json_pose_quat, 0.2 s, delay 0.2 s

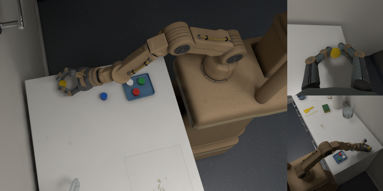R 609 -46 34, 83 -24 -50, -14 -96 22, 16, tips 0 -15 121, 10 13 122, -10 17 123. Camera 539 460 1090, -16 -35 -92, -97 24 8
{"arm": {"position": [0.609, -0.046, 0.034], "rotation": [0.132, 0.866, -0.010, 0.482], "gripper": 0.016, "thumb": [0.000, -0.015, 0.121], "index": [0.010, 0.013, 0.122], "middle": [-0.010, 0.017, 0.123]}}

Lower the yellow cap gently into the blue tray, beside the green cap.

{"arm": {"position": [0.537, -0.029, 0.056], "rotation": [0.160, 0.864, -0.058, 0.475], "gripper": 0.001, "thumb": [0.000, -0.013, 0.120], "middle": [-0.010, 0.013, 0.122]}}
